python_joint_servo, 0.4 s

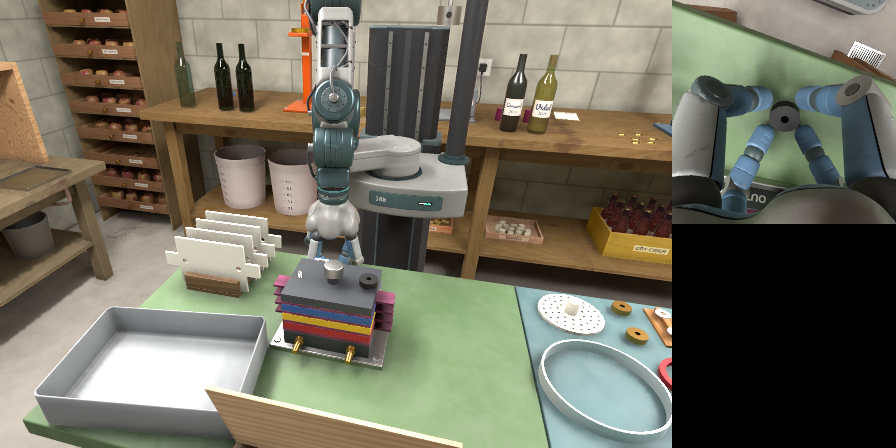R joints 56 -68 17 136 0 28 -51, 419 -83 19, 0 0 -100, 46 89 0, 38, tips 0 -28 157, 28 0 157, 0 29 157, -28 0 157. Torso joints 546. Base. Camera 1117 77 510, -86 -19 -48, -22 98 1
arm.servo_j([0.986, -1.190, 0.291, 2.372, 0.002, 0.481, -0.886])
arm.gripper.move(0.038)
arm.move_thumb(0.000, -0.028, 0.157)
arm.move_index(0.028, 0.000, 0.157)
arm.move_middle(0.000, 0.029, 0.157)
arm.move_ring(-0.028, 0.000, 0.157)
torso.move(0.546)
base.move(0.000, 0.000, 0.000)

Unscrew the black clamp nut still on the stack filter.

arm.servo_j([0.983, -1.187, 0.167, 2.361, 0.002, 0.616, -0.887])
arm.gripper.move(0.037)
arm.move_index(0.029, 0.000, 0.157)
arm.move_middle(0.000, 0.028, 0.157)
arm.move_ring(-0.029, 0.000, 0.157)
